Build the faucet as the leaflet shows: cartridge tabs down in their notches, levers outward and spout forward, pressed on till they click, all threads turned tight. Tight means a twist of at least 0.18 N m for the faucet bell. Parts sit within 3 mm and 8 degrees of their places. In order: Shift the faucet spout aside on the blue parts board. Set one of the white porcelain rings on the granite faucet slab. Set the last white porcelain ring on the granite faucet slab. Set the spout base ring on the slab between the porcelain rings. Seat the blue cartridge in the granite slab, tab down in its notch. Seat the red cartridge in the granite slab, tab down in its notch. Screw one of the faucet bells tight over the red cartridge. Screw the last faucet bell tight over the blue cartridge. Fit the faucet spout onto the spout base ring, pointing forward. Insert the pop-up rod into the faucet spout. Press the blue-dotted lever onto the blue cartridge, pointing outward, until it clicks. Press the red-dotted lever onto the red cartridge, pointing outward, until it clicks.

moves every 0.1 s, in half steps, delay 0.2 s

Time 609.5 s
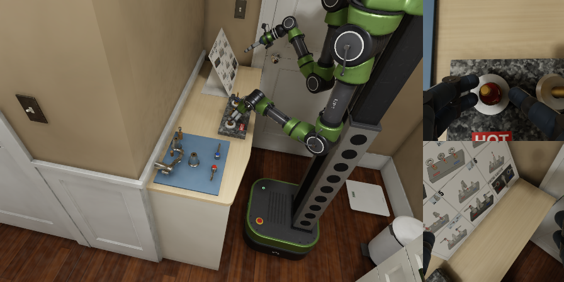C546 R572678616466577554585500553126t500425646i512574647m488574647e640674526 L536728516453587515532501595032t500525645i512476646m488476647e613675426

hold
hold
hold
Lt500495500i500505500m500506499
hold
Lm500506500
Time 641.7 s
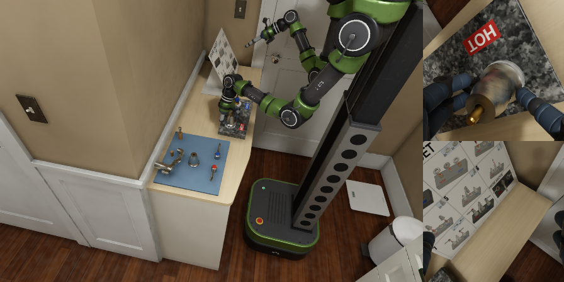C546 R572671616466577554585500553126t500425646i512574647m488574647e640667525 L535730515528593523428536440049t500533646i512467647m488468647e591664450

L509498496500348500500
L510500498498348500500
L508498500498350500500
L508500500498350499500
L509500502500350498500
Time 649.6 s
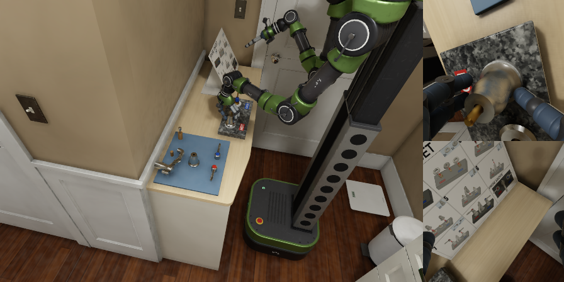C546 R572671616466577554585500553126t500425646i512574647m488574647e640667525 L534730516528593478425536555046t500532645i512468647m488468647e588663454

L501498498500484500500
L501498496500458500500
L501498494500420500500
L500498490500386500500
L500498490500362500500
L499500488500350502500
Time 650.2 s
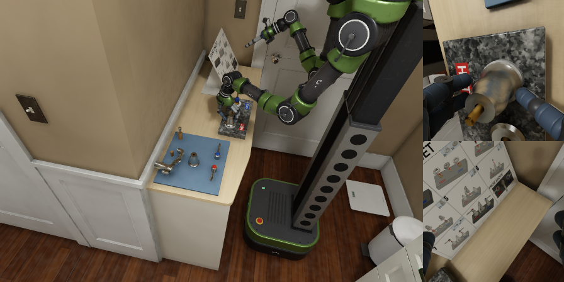C546 R572671616466577554585500553126t500425646i512574647m488574647e640667525 L534730516533593486414536535048t500533645i512468647m488468647e588663454

L502500489500344502500
L504500491500342502500
L504498493498342500500
L506498492498342500500
L507498494498342500500
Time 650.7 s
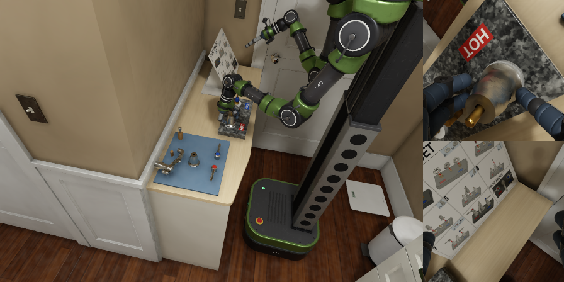C546 R572671616466577554585500553126t500425646i512574647m488574647e640667525 L535730515529593522425536445048t500533645i512468647m488468647e590664450

L509500496500344500500
L509500496500344500500
L508498498500344500500
L508498500500342498500
L508500500500342498500
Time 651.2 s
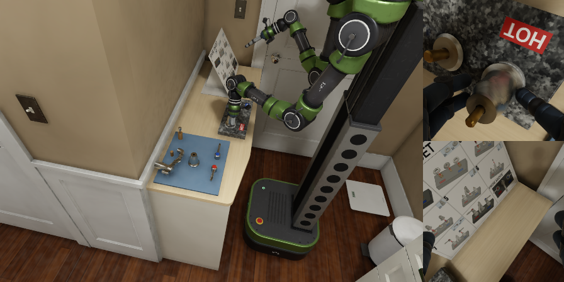C546 R572671616466577554585500553126t500425646i512574647m488574647e640667525 L535730515495593536513537408048t500533645i512468647m488468647e593665447

L509500502500342498500
L507500502500342498500
L505498505500342498500
L503498505500342498500
L501498506500342498500
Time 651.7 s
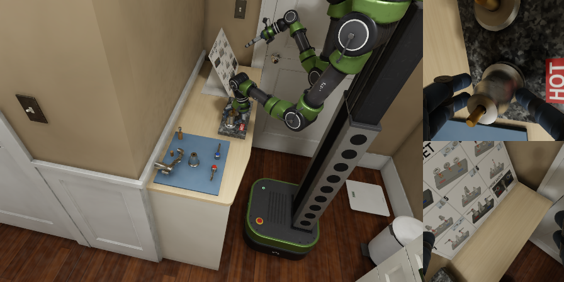C546 R572671616466577554585500553126t500425646i512574647m488574647e640667526 L536730516468593517583537458048t500533645i512468647m488468647e594665448

L501498506500342500500
L499500504500342500500
L499500504502342500500
L497498503502352500500
L497498503502372500500
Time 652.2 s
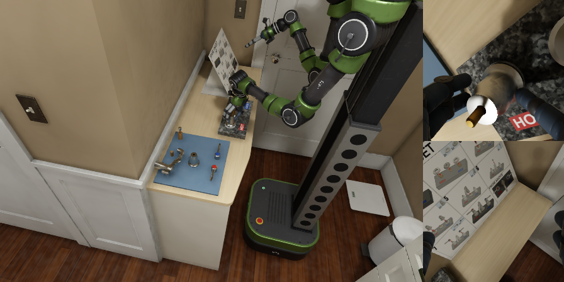C546 R572671616466577554585500553126t500425646i512574647m488574647e640667526 L535730516472593476570537561048t500533645i512468647m488468647e592664451

L498498500502404500500
hold
L501498498500474502500
hold
hold
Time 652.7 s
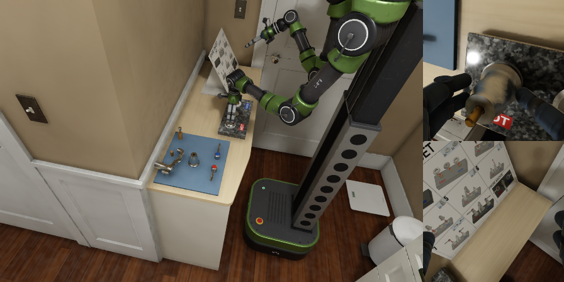C546 R572671616466577554585500553126t500425646i512574647m488574647e640667525 L535730517495593465512536593048t500533645i512468647m488468647e590663453

L501500498500500500500
hold
hold
Lt500496500i500505500m500504500
Lt500495500i500506500m500505500
L502498500m500505500
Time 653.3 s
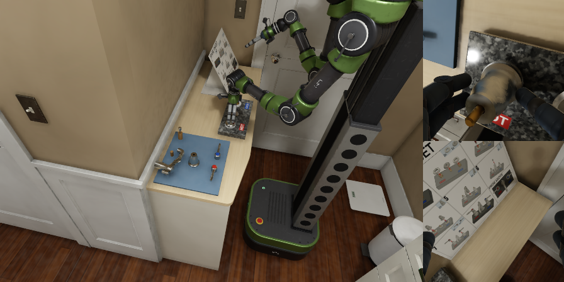C546 R572671616466577554585500553126t500425646i512574647m488574647e640667525 L535730516496593464510536593048t500533645i512468647m488468647e590663453

Lt500495500i500506500m500505500
Lt500500501i500506500m500505500
Lt500499500i500501500m500501500
Lt500494498i500504498m500504498
Lt500488496i500508497m500508497
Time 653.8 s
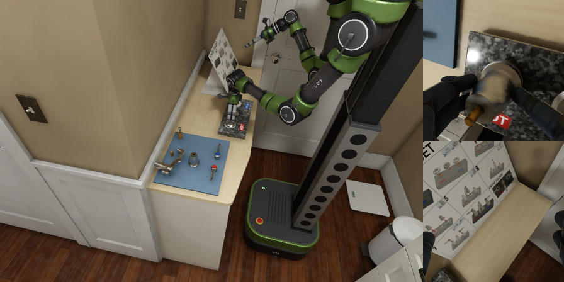C546 R572671616466577554585500553126t500425646i512574647m488574647e640667525 L535730517496593464511536593037t500529646i512475647m488474647e590663453

L501498498500504500500t500486496i500511497m500511497
L503498497500526500500t500487496i500511497
L505498497500556500500i500512497m500511497
L507498496500594500500t500487496i500511497
L509498494500622500500
L508498492500638500500
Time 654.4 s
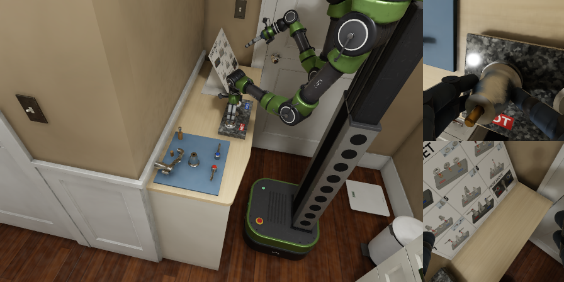C546 R572671616466577554585500553126t500425646i512574647m488574647e640667525 L535730516493593465516536592034t500526645i512476646m488475646e590663453

L508498490500646500500
L506498490500648500500
L505498488500650500500
L503498487500650500500
L501498487498650500500
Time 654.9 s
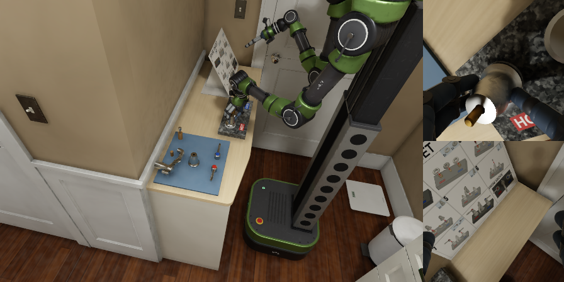C546 R572671616466577554585500553126t500425646i512574647m488574647e640667525 L536730516469593482579536549033t500526645i512476646m488476646e593664450

L499498488498648500500
L497498488498648500500
L495498489498648500500
L493498489498650500500
L492498492498650500500
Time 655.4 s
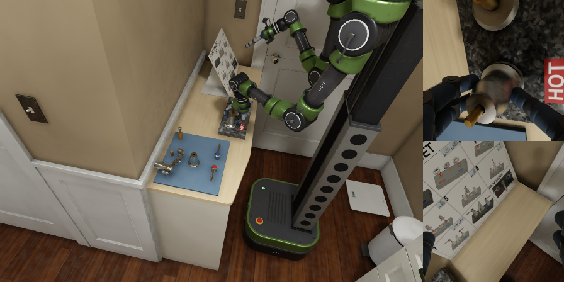C546 R572671616466577554585500553126t500425646i512574647m488574647e640667526 L536730515468593517583536458033t500526645i512476646m488476646e595665447

L490498494500650500500
L491498496500650502500
L491498498500648502500
L494498499500632502500
L494498499500610502500
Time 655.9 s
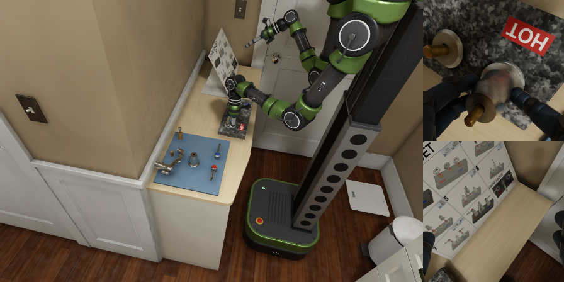C546 R572671616466577554585500553126t500425646i512574647m488574647e640667526 L535731515502593536499536407033t500526644i512476647m488476646e593665448

L498498499500574502500
Lt500488497i500514496m500508498
hold
Lt500490498i500517495
hold
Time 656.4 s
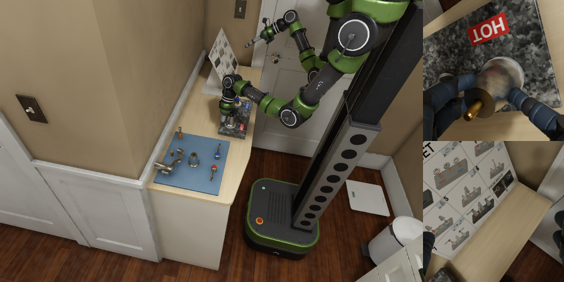C546 R572671616466577554585500553126t500425646i512574647m488574647e640667525 L533730516523593527440535428031t500524644i512473647m488478646e590664450

hold
Lt500495499i500509498m500503500
Lt500500499i500501500m500501500
L508500492t500502500i500499500m500499500
Lt500503500i500498500m500497500
Lt500504500i500497499m500496499
